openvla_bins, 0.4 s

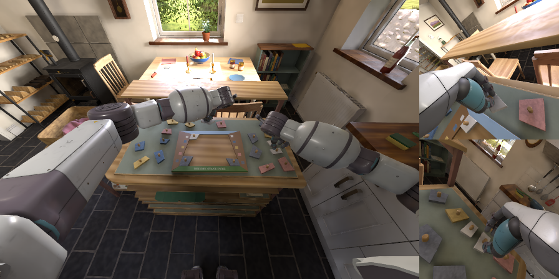R 375 33 763, 7 65 76, 93 -31 18, 26, tips 21 35 153, 34 82 154, 9 81 154. L -14 -133 881, -5 62 78, 73 56 -40, 0, tips 22 -47 153, 34 -69 155, 9 -66 154. Base. Head 0 49. Camera 663, 0 -66 -75

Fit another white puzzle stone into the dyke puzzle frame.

128 128 128 128 128 128 56 128 128 128 128 128 128 128 128 128 125 138 120 128 183 191 0 128 128 128 128 128 128 128 128 128 128 128 128 128 128
